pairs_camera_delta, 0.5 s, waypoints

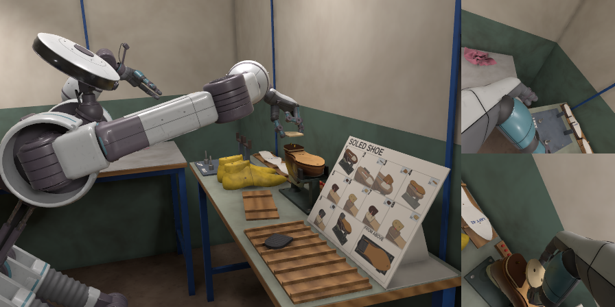R 224 -80 1527, 21 94 -25, 93 -12 34, 34, tips 21 21 153, 21 96 155, 9 56 78. L -342 -288 1881, 83 55 -2, 3 -8 -100, 119, tips 21 14 152, 30 -130 154, 6 -130 154. Base. Camera 531, -6 -97 -23

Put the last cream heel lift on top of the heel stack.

R: position x=+10 y=+21 z=+26 rotation rx=+0.2 ry=+6.9 rz=+1.1 grip=-15 thumb thumb_x=+0 thumb_y=+11 thumb_z=-1 index index_x=+1 index_y=-12 index_z=-1 middle middle_x=+0 middle_y=+0 middle_z=+0 | L: position x=+1 y=+0 z=+0 rotation rx=+0.0 ry=+0.1 rz=+0.0 | base forward=+0 left=+0 turn_left=+0.0
